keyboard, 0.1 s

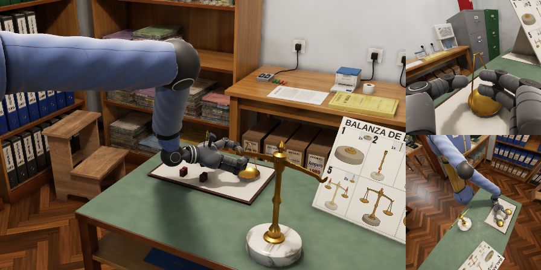R 144 731 1443, 93 16 33, 29 26 -92, 17, tips 0 -20 159, 15 19 160, -15 19 160. Base. Camera 1670, 0 41 91, 100 0 0

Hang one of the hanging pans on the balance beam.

> x6 thumb 0 5 0 index 0 -4 1 middle 0 -4 1
